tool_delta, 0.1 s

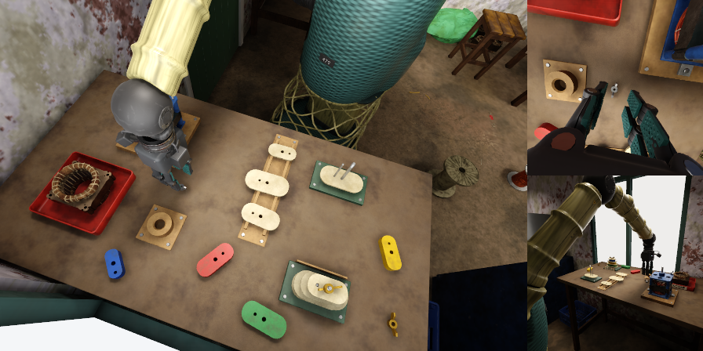R -158 560 273, 0 100 1, 45 0 89, 36. Camera 642, 8 89 44, 100 -9 0

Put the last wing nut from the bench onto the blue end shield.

R499500510501499501500
